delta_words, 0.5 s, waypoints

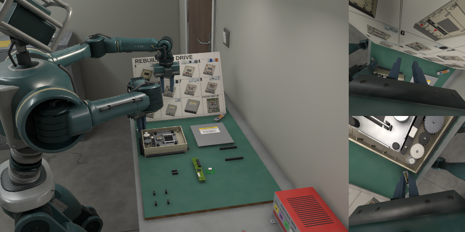R -164 727 1258, 0 100 0, -64 0 -77, 10. L -52 604 1397, 0 100 0, 97 0 24, 30. Base. Camera 762, -2 47 88, 100 3 0

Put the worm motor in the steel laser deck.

R down 7 tipaway 0 close 10 B500500500
